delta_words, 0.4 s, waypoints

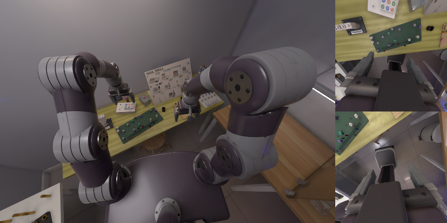R 97 558 323, 0 100 0, 99 0 14, 94. L -257 580 446, 0 100 0, 99 0 14, 94. Base. Camera 1673, 0 84 54, 100 0 0

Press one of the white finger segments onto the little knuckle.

R away 1 L right 0 tipaway 0 B498526408
